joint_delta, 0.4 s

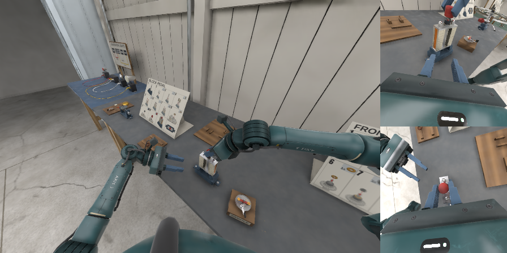R joints 74 61 -83 129 -121 57 35, 440 -138 166, 47 39 -79, 64 -77 0, 24. L joints 24 7 -18 83 -98 85 -75, 452 -20 91, -12 -93 -34, -99 14 -2, 40. Torso joints 447. Base. Camera 115 -12 548, 79 -11 -60, -14 -99 0

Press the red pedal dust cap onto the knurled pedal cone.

R484502495497483484501476
